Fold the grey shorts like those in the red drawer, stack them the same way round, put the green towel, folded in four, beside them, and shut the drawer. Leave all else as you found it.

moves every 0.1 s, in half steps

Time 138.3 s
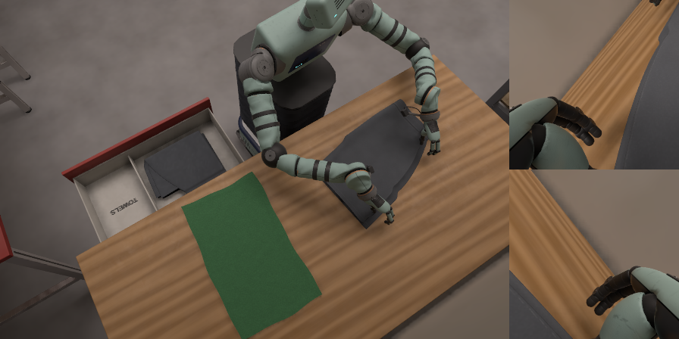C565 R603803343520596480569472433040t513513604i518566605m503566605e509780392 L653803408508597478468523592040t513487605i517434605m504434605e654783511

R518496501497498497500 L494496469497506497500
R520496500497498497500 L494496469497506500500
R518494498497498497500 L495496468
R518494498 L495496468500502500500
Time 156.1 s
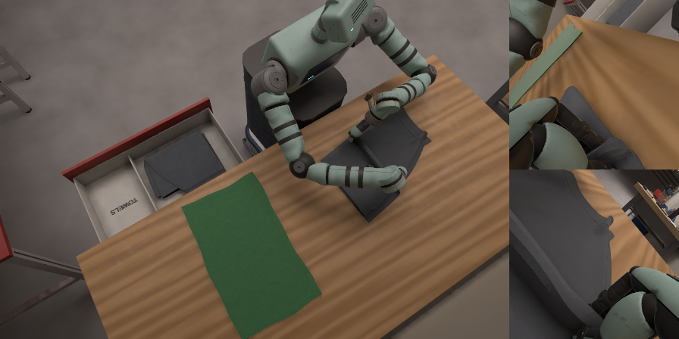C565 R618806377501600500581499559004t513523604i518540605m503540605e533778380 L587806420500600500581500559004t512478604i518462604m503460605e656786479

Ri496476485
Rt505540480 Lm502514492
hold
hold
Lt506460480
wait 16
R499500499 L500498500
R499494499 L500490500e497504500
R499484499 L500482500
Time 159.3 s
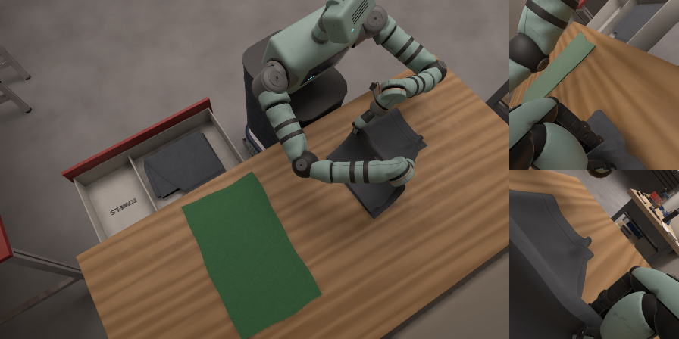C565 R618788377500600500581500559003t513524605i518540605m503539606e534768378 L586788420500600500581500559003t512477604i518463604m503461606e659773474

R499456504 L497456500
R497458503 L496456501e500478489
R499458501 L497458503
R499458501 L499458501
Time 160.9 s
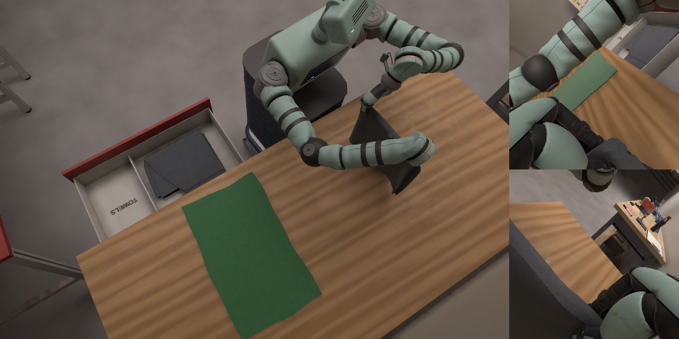C565 R618752378500600500581500559003t513524605i518540605m503539606e539744377 L585752420500600500581500559003t512477604i518463604m503461606e658743467

R497456506 L496456504
R496456504 L497456503
R496458504 L496458504
R496462504 L496462504
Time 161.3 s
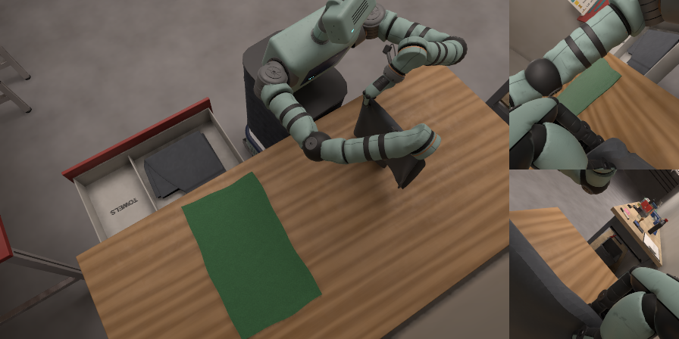C565 R618743378500600500581500559003t513524605i518540605m503539606e540737379 L585743421500600500581500559003t512477604i518463604m503461606e657736467

R497468503 L497468503
R499474504 L497474503
R499482504 L497482503
R497490503 L499490501
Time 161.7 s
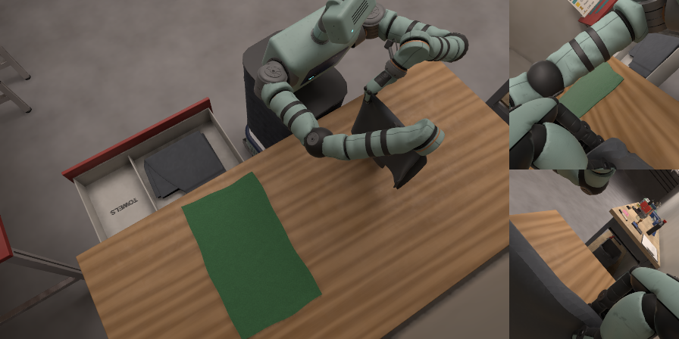C565 R618739379500600500581500559003t513524605i518540605m503539606e541733380 L584739421500600500581500559003t512477604i518463604m503461606e656732467

hold
R499496501
hold
L499496504
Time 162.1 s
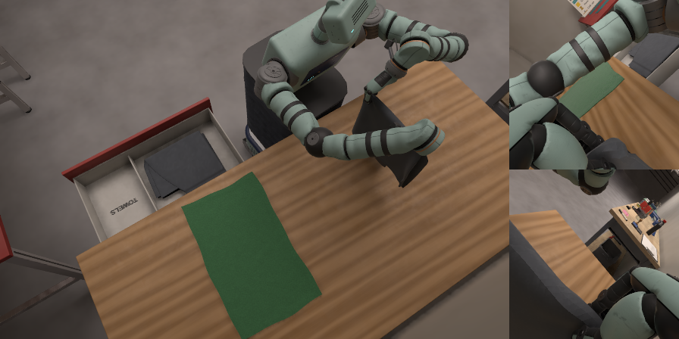C565 R618738378500600500581500559003t513524605i518540605m503539606e541733380 L584739421500600500581500559003t512477604i518463604m503461606e656732467

hold
hold
hold
hold
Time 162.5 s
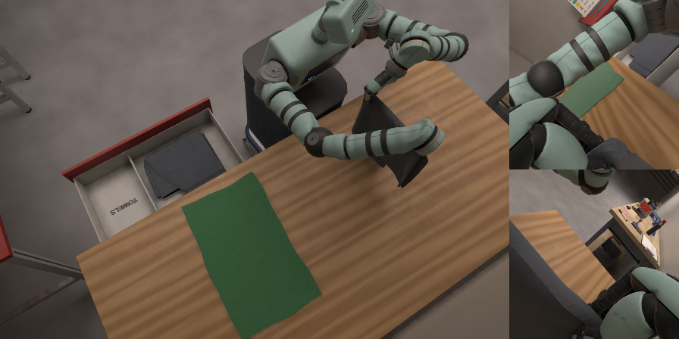C565 R618738378500600500581500559003t513524605i518540605m503539606e541733380 L584738421500600500581500559003t512477604i518463604m503461606e656732467

hold
hold
hold
hold
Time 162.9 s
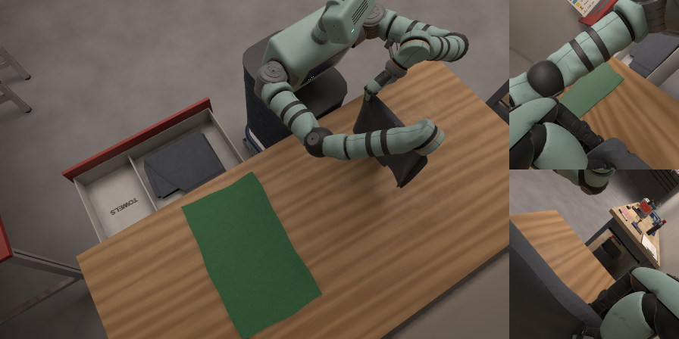C565 R618738378500600500581500559003t513524605i518540605m503539606e541733380 L584738421500600500581500559003t512477604i518463604m503461606e656732467

hold
hold
hold
hold
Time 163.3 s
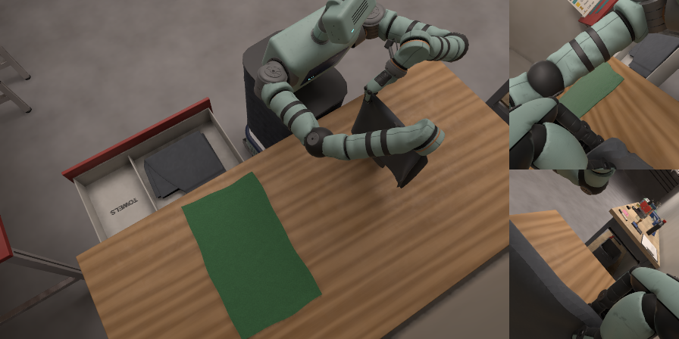C565 R618738378500600500581500559003t513524605i518540605m503539606e541733380 L584738421500600500581500559003t512477604i518463604m503461606e656732467

hold
hold
hold
hold
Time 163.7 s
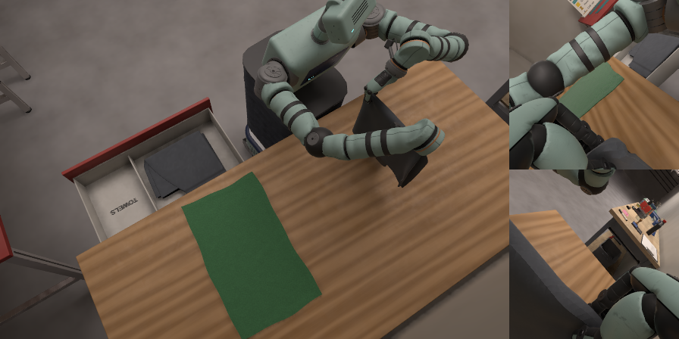C565 R618738378500600500581500559003t513524605i518540605m503539606e541733380 L584738421500600500581500559003t512477604i518463604m503461606e656732467

hold
hold
hold
hold
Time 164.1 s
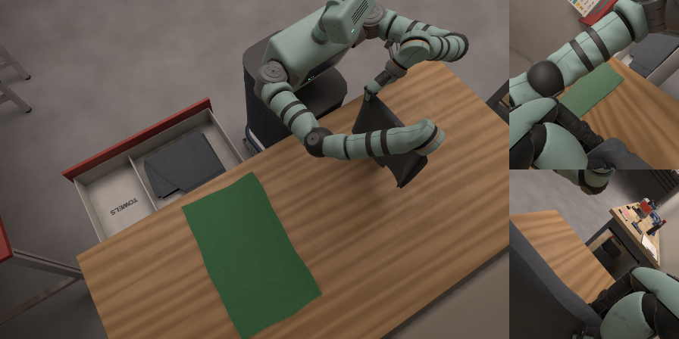C565 R618738378500600500581500559003t513524605i518540605m503539606e541733380 L584738421500600500581500559003t512477604i518463604m503461606e656732467

hold
hold
hold
hold
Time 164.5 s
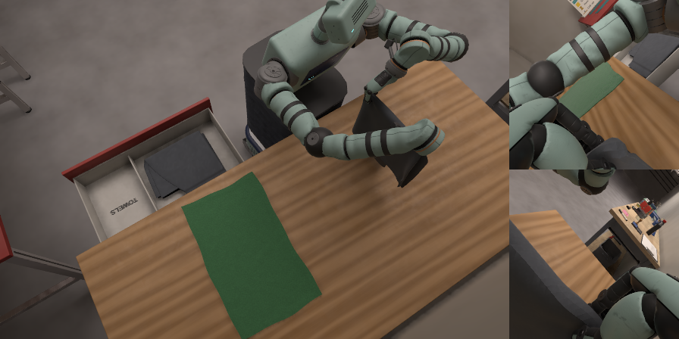C565 R618738378500600500581500559003t513524605i518540605m503539606e541733380 L584738421500600500581500559003t512477604i518463604m503461606e656732467

hold
hold
hold
hold
hold
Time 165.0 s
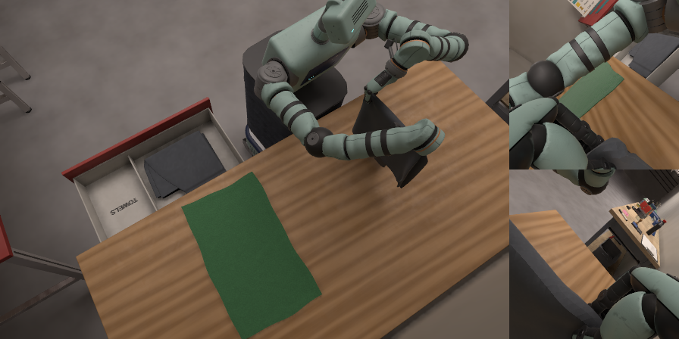C565 R618738378500600500581500559003t513524605i518540605m503539606e541733380 L584738421500600500581500559003t512477604i518463604m503461606e656732467

hold
hold
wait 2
B499499494
B498498481
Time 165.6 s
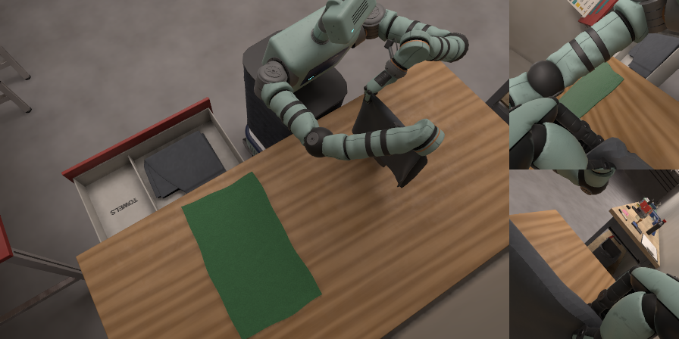C565 R617739378500600500581500559003t513524605i518540605m503539606e540733380 L584739421500600500581500558003t512477604i518463604m503461606e655732466

B496497467
R492496500500500500500 B495496453
B493495442
Rt505540480 B492494435
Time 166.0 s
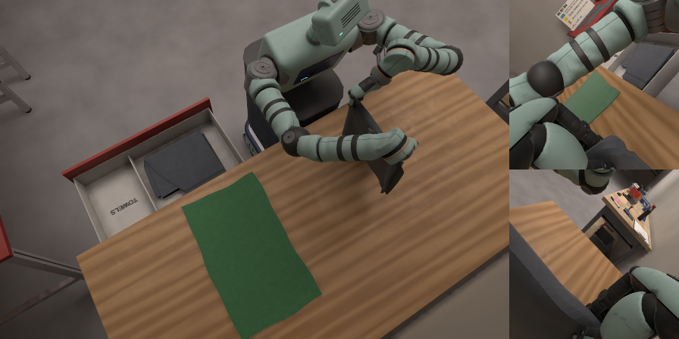C565 R596739369500600500588500547003t513524605i518540605m503539606e520733381 L569738415500600500588500547003t512477604i518463604m503461606e647732451

B492494432
B492494431
B492494434
B493495442
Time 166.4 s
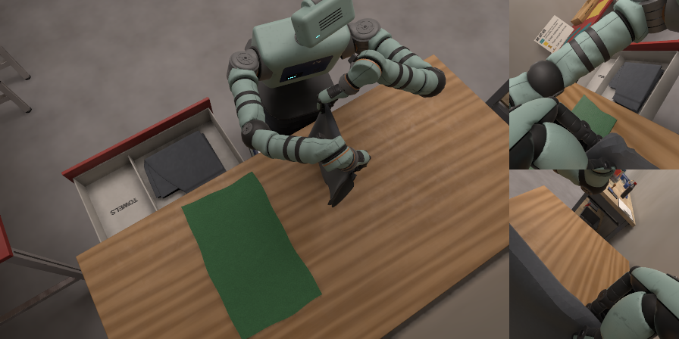C565 R562739360500600500596500527003t512524605i518540605m503540606e491733388 L546739411500600500596500527003t513477605i518462604m503461606e629732430

B494496452
B496497464
B498498479
B499499491
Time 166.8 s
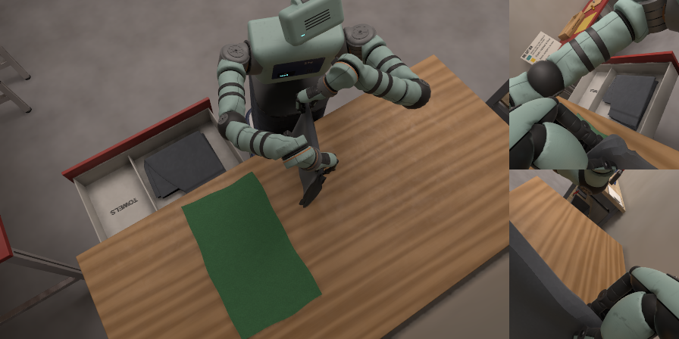C565 R543738359500600500599500516003t512524605i518540605m503540606e476733395 L533738412500600500599500516003t513477605i518462604m503461606e618732420

B501499491
B503499481
B504498468
B505497457
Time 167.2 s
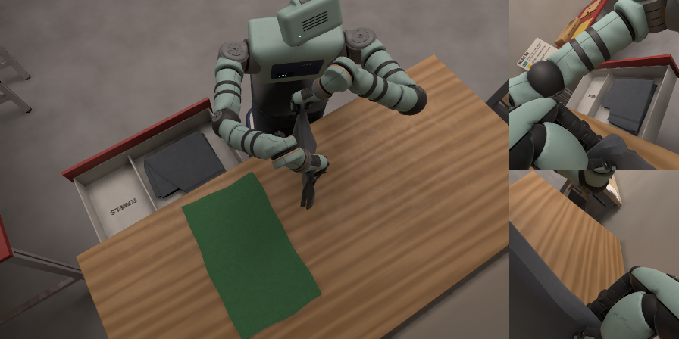C565 R534739357500600500599500510003t512524605i518540605m503540606e469733397 L527738410500600500599500510003t513477605i518462604m503461606e612732414

B506496447
B506495438
B507495432
B508495428
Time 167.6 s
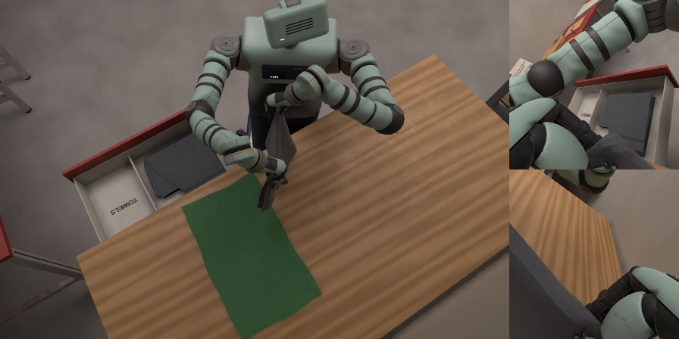C565 R504739355500600500600500491003t511524605i518540605m503540606e448733406 L507738409500600500600500491003t514477605i518462604m503461605e591732396

B508494426
B508494425
B508494427
B507495431
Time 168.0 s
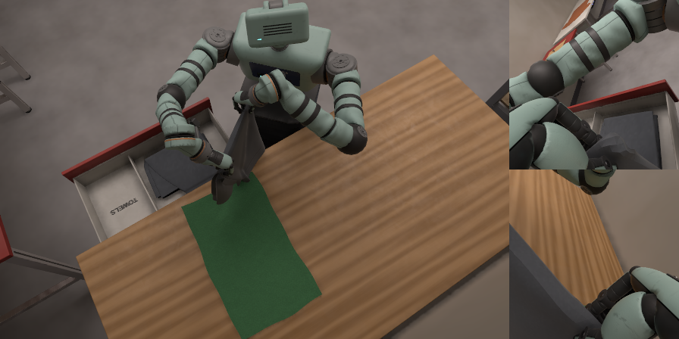C565 R467739360500600500595500469003t510524605i518539605m503540606e424733423 L483739412500600500595500469003t514477605i518462604m503461605e562732381

B507495437
B506496445
B505497454
B504497465
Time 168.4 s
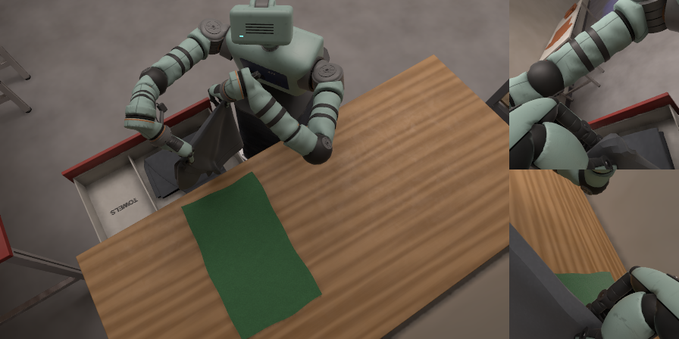C565 R441739370500600500588500453003t510524604i518539605m503540606e410733439 L465739418500600500588500453003t514477605i518462604m503461605e538732373

B503498477
B501499489
Rt508540480 B501501492
B505504482
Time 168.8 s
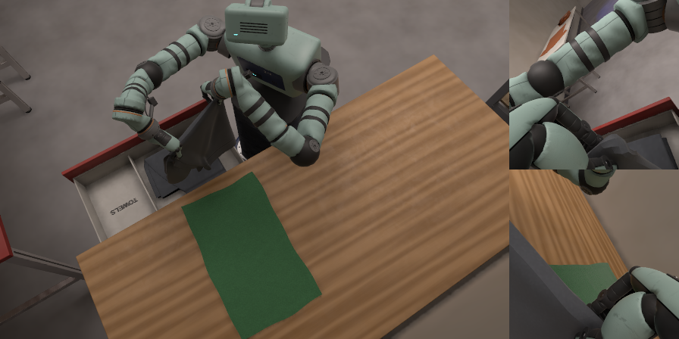C565 R434738373500600500586500448003t510524604i518539605m503540606e406733444 L460738420500600500586500448003t514477605i518462604m503461605e531732372

B509507467
B512510454
B515512443
B518513436
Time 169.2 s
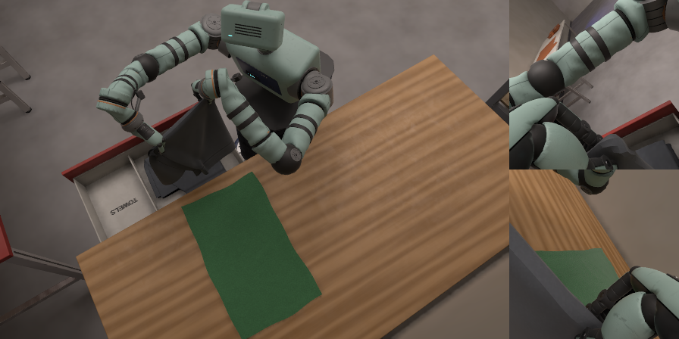C565 R419739379500600500578500437003t509525605i518539605m503541606e401733453 L451739421500600500578500437003t515477605i518462604m503461605e514732364

B518513433
B517513435
B516512441
B514510450
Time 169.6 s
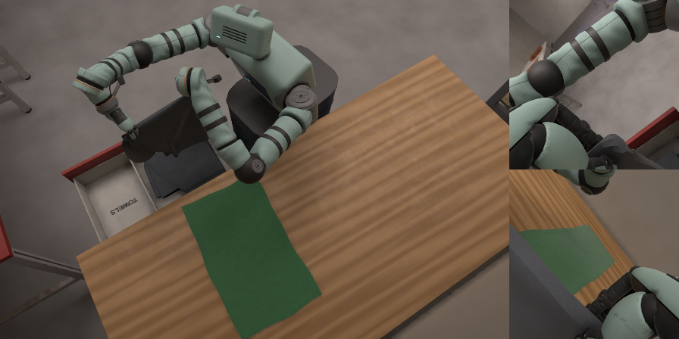C565 R398739391500600500564500423003t509525604i518539605m503541607e395733467 L438739427500600500564500423003t515477605i518462604m503461605e488732358

B510507463
B505504478
hold
hold
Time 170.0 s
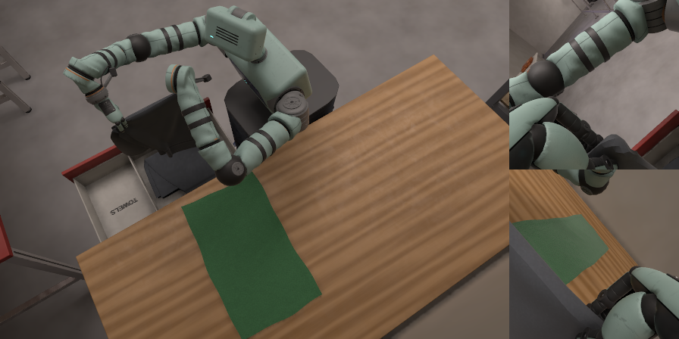C565 R390739397500600500558500418003t508525604i518539604m503541607e393733474 L433739429500600500558500418003t515477605i518462604m503461605e478732357

hold
hold
hold
hold
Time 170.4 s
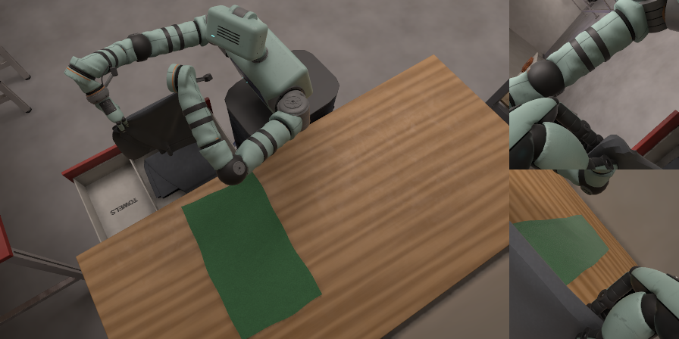C565 R390739397500600500558500418003t508525604i518539604m503541607e393733473 L433739429500600500558500418003t515477605i518462604m503461605e478732357

hold
hold
R503496503 L503496503
L501498501
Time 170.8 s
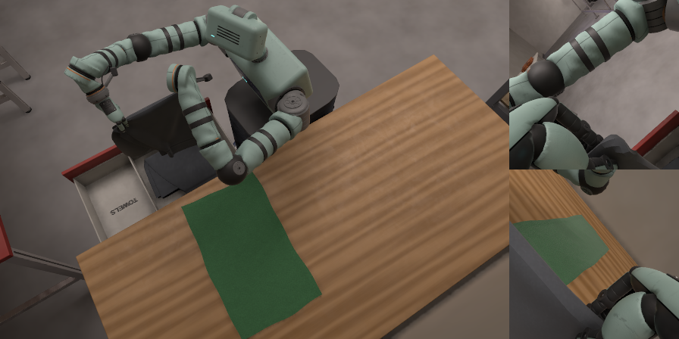C565 R391738397500600500558500418003t508525604i518539604m503541607e393733473 L433738429500600500558500418003t515477605i518462604m503461605e478732357

R501498501
hold
hold
hold
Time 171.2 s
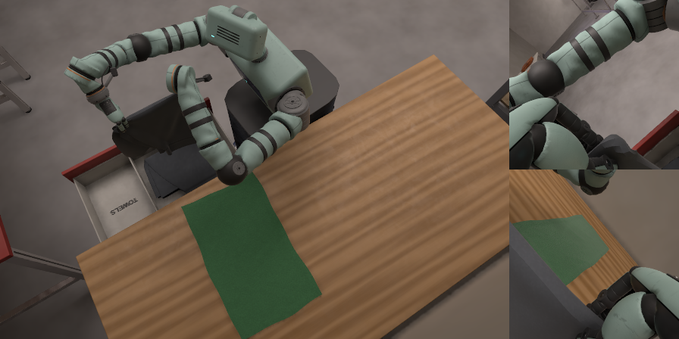C565 R391739397500600500558500418003t508525604i518539604m503541607e393733473 L433739429500600500558500419003t515477605i518462604m503461605e478732357

hold
hold
hold
hold
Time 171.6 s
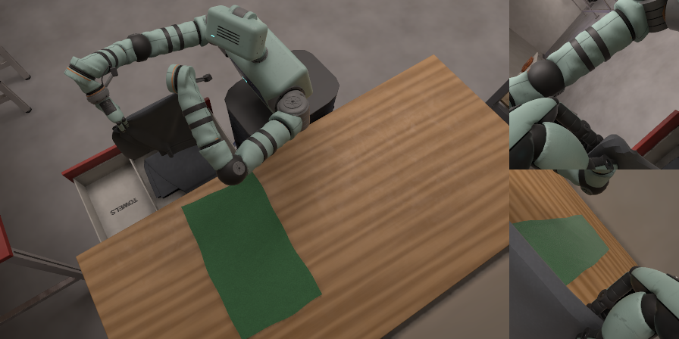C565 R391739397500600500558500418003t508525604i518539604m503541607e393733473 L433739429500600500558500419003t515477605i518462604m503461605e478732357

hold
hold
hold
hold
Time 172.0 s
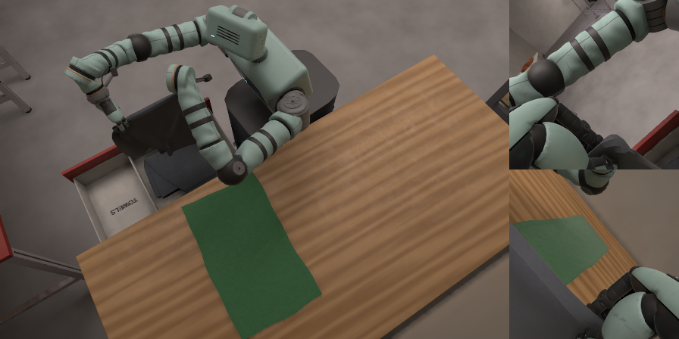C565 R391739397500600500558500418003t508525604i518539604m503541607e393733473 L433739429500600500558500419003t515477605i518462604m503461605e478732357

hold
hold
hold
hold
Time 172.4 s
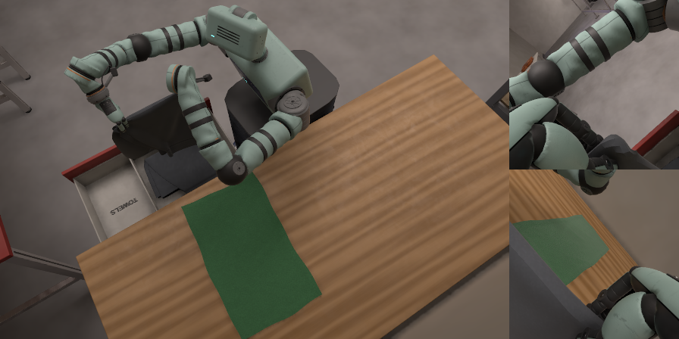C565 R391739397500600500558500418003t508525604i518539604m503541607e393733473 L433739429500600500558500419003t515477605i518462604m503461605e478732357

hold
hold
hold
hold
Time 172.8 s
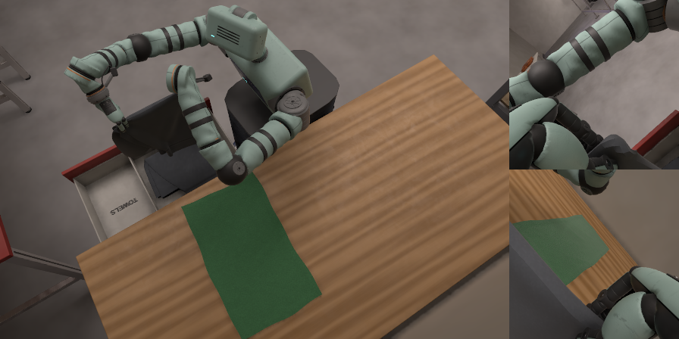C565 R391739397500600500558500418003t508525604i518539604m503541607e393733473 L433739429500600500558500419003t515477605i518462604m503461605e478732357

hold
hold
hold
hold
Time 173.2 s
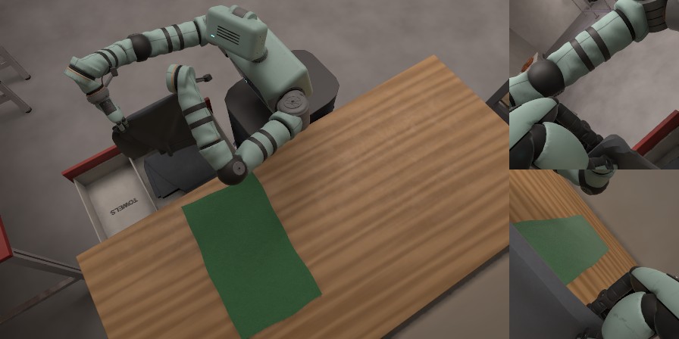C565 R391739397500600500558500418003t508525604i518539604m503541607e393733473 L433739429500600500558500419003t515477605i518462604m503461605e478732357

hold
hold
hold
hold
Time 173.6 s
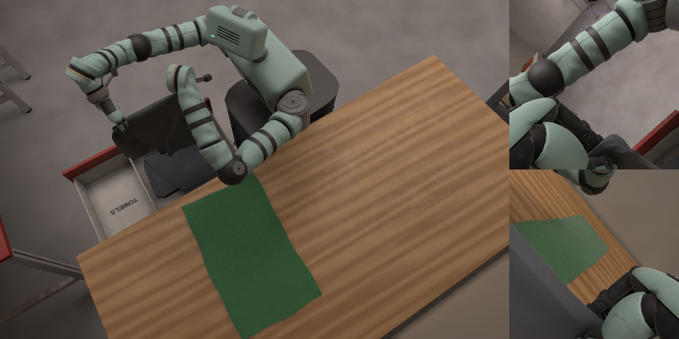C565 R391739397500600500558500418002t508525604i518539604m503541607e393733473 L433739429500600500558500419003t515477605i518462604m503461605e478732357

hold
hold
R508500497499500499500 L510500496
R514506491499502499500 L514506489496502499500
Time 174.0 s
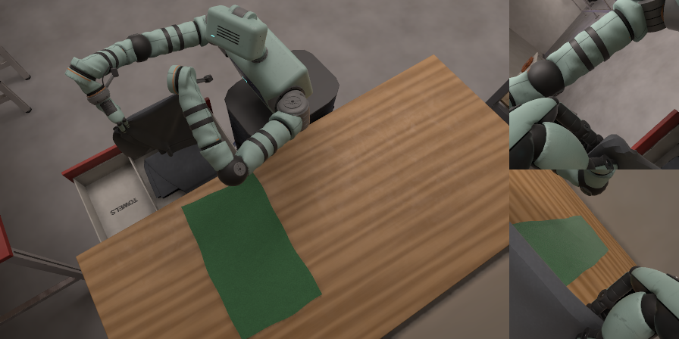C565 R392739396501600499558499418002t508525604i518539604m503541607e393734473 L434739428500600500558500418003t515477605i518462604m503461605e479732357

R518512484497504500500 L521512481494504497500
R522516480496504499500 L525516477496504496500
R527522476494504497500 L528522471494504494500
R529528473494504497500 L532528467491506494500
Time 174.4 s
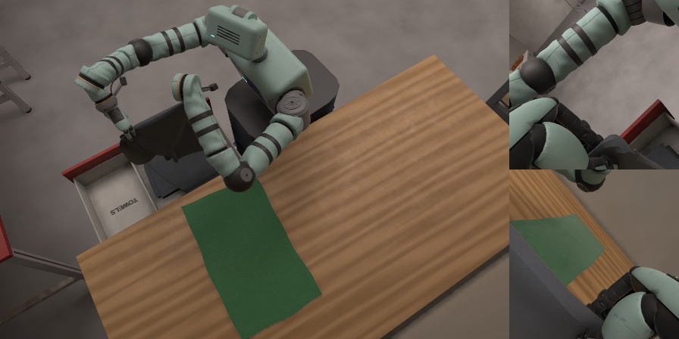C565 R396744391502600496555496417002t508525604i518539604m503541607e393738472 L439744422503600495555494417002t515477605i518462604m503462605e484734353

R529532473494504497500 L529532467491506494500
R528534474494504497500 L527534470491504494500
R525536477496502496500 L524536473491502494500
R521536479497502497500 L522536474493502496500
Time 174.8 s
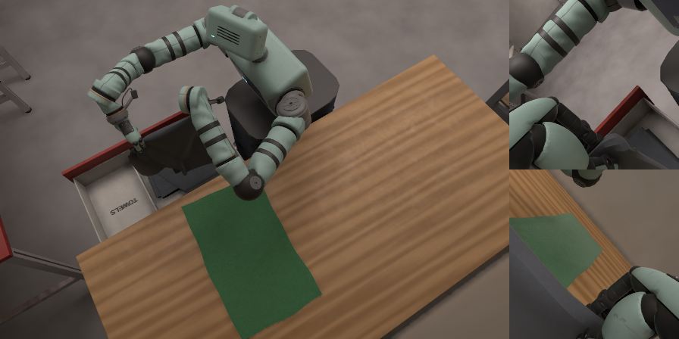C565 R402753385504600493553492415002t508525604i518539604m503542607e393745470 L445753415506599489552487416002t516477605i518462604m503462605e490738348

R520538480496502499500 L520538477493500496500
R520540480496500499500 L518540479493500496500e517532489
R517542480496500499500 L517542480493500496500
R515546481497500497500 L515546481493500496500
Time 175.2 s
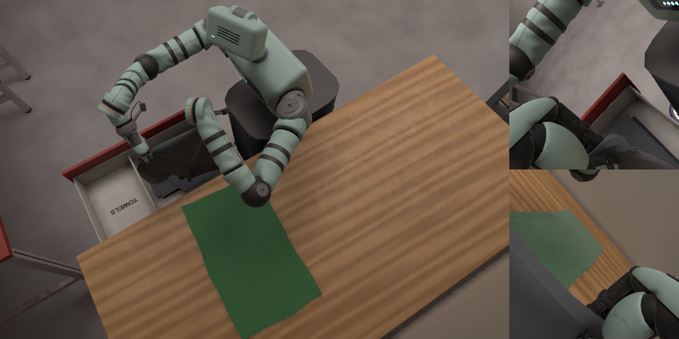C565 R406763380505599490552489415002t507525604i518539604m503542607e395752468 L449763409509598485552482417002t516477605i518462604m503462605e495745345

R514548483497500497500 L514548483493500496500
R513548484496500499500 L511548486496500496500
R508542489 L508542489494500497500
R508536491499500499500 L507536490494500497500
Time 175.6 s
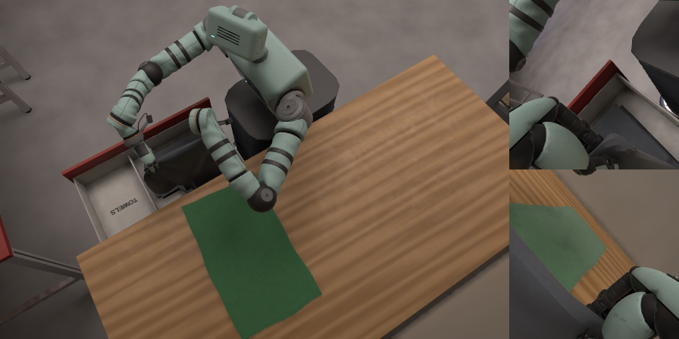C565 R408774376507599489552487416002t507525604i518539604m503542607e396760467 L451774406512597481551477417002t516477605i518462604m503463605e500751343

R506528494499500499500 L506528494
R503518497 L504518499
R503508500 L501508501
hold
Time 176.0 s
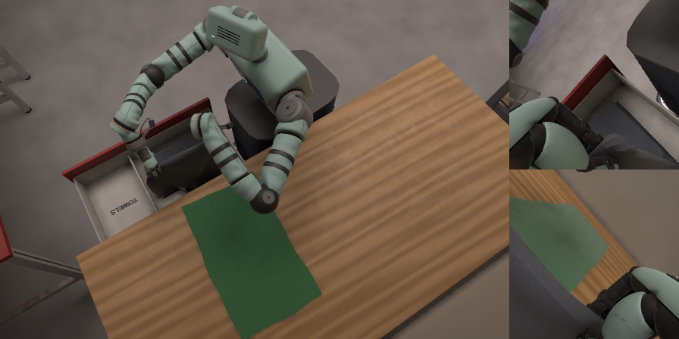C565 R409778375507599488552486416002t507525604i518539604m503542607e397763466 L451778405512597480551477417002t516477605i518462604m503463605e501754342

hold
hold
hold
hold
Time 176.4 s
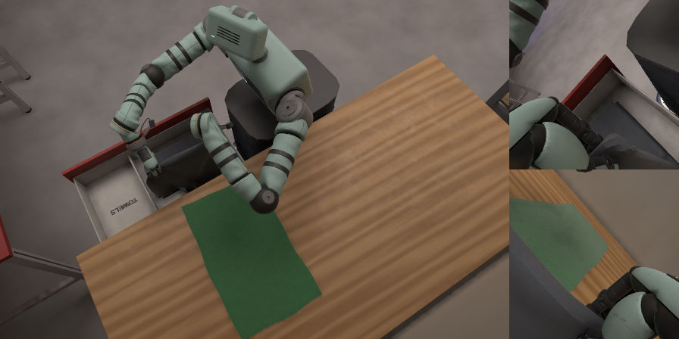C565 R409778375507599488552486416002t507525604i518539604m503542607e397763466 L451778405512597480551477417002t516477605i518462604m503463605e501754342

L501496504
hold
hold
L500496503
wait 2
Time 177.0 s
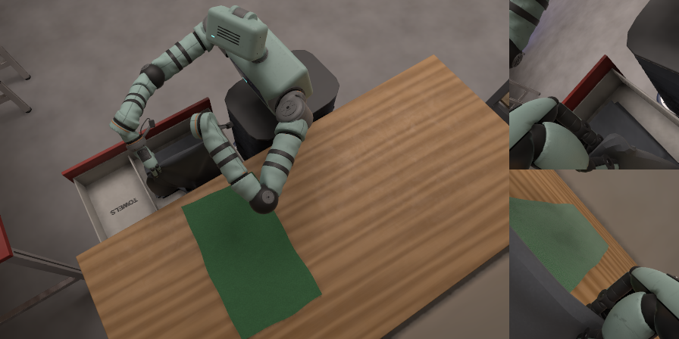C565 R408778375507599488552486416002t507525604i518539604m503542607e397763466 L451778405512597480551477417002t516477605i518462604m503463605e501754342

L503496503499500499500e501482499
Le513452496
Le518438496
Le518436498
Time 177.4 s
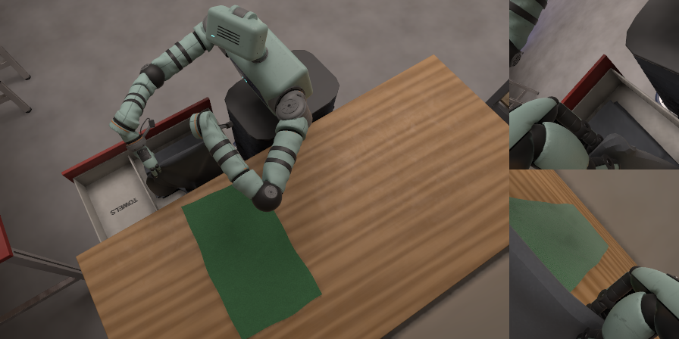C565 R409778375507599488552486416002t507525604i518539604m503542607e397763466 L451778405513597479551476418002t516477605i518462604m503463605e503745342

L500496503e517440500
Le510462501
hold
hold
hold
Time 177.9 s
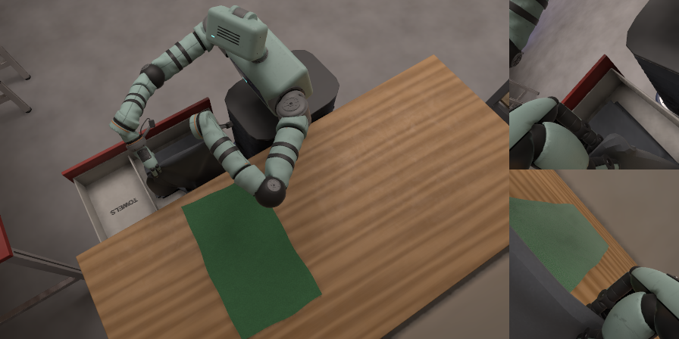C565 R408778375507599488552486416002t507525604i518539604m503542607e397763466 L451778405513597480551476418002t516477605i518462604m503463605e506736342

hold
hold
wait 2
R501502504 L501502501
R501508504 L501508504497500500500
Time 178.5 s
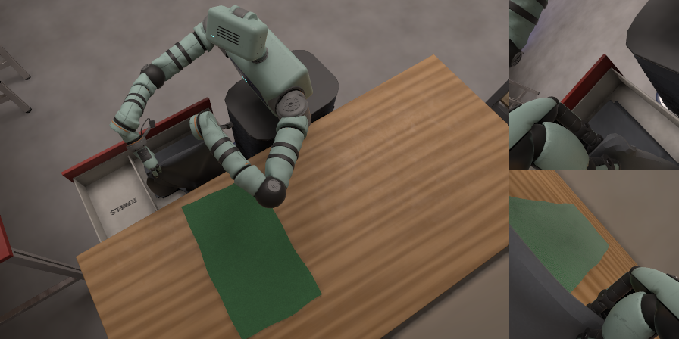C565 R409779375507599488552486416002t507525604i518539604m503542607e397764466 L451779405513597480551476418002t516477605i518462604m503463605e506737342

R500514503499500499500 L501514504496500499500
R500520503 L500520503494500497500
R500526506497500500500 L500526506494500497500
R499530507497500500500 L499530507494502497500
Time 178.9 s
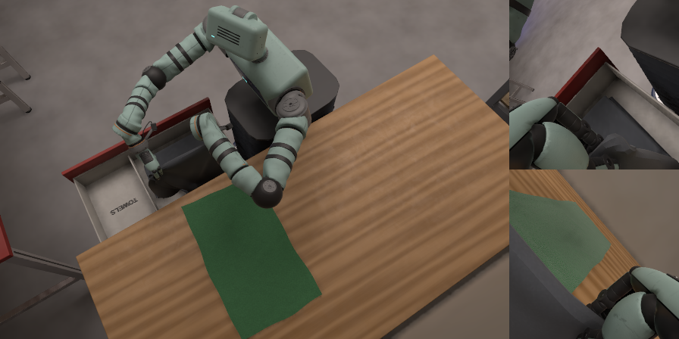C565 R408785375507599487552485416002t507525604i518539604m503542607e397768467 L451785405515596476550472418002t516477605i518462604m503463605e504739342

R497530509497500497500 L497532509494500497500
R496530513 L496530513494500497500
R493530516 L493528516494500497500
R492528517499500499500 L492530517494500497500
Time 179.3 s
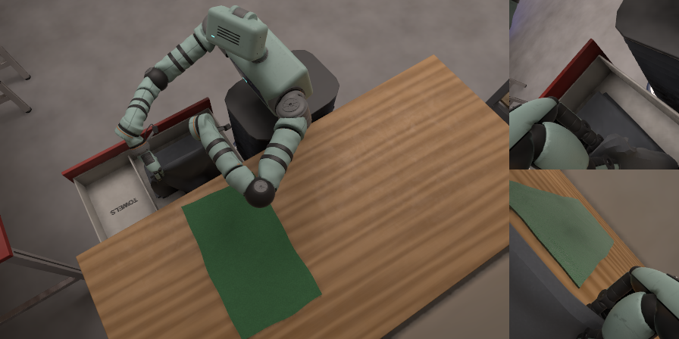C565 R407793377509599486552483416002t507525604i518538604m503542607e397773471 L449793407517594472550467420002t516477605i518462604m503463605e498742344

R492526517 L492528517
R493528518 L492526517
R492526520501500501500 L492526520
R490524518 L490526521
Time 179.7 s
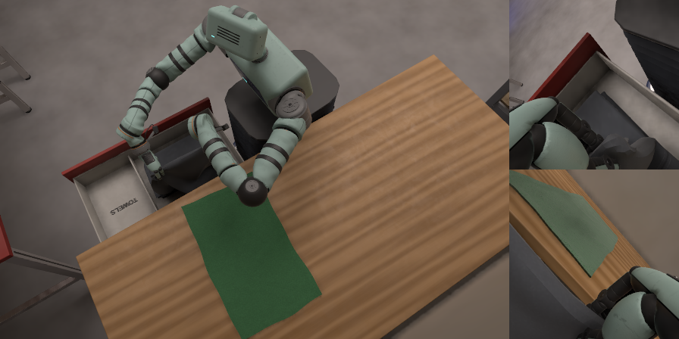C565 R405799381509599486552483416002t507525604i518539604m503542607e397778475 L447799411518594471549466420002t516477605i518462604m503463605e493746346

R490524521503500503500 L490524521
R489522523 L490524521
R489522523504500501500 L489522523
R489520523506500503500 L487520524
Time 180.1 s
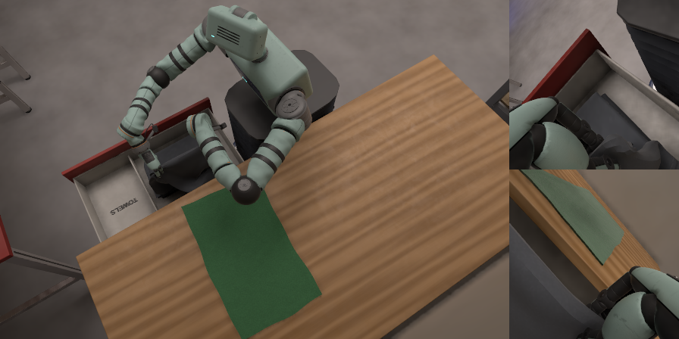C565 R402805386507599488552487416002t507525604i518539604m503542607e396781479 L444805416518594471549466420002t516477605i518462604m503463605e488751349

R487520524506500503500 L487520524501500501500
R487520524507500504500 L487520524
R487520524507500504500 L489520526503500503500
R487518524507500504500 L487520524504500504500
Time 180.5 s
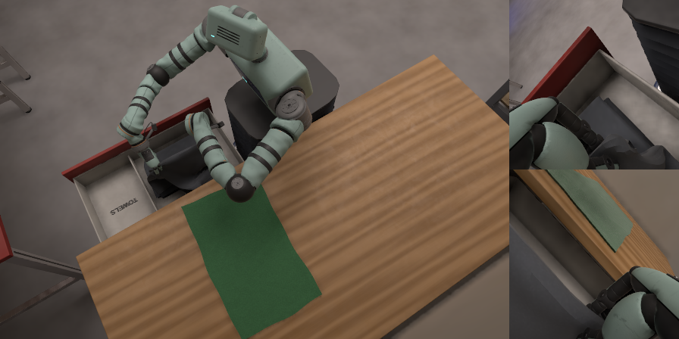C565 R398811391504600493552492415002t507525604i518538604m503542607e395783482 L441811421517595473550468419002t516477605i518462604m503463605e483756352

R489520523507498504500 L487520524
R489520523507498504500 L489520523503500503500
R489520523509500506500 L489522523504500504500
R490522521509500506500 L490522521504500504500
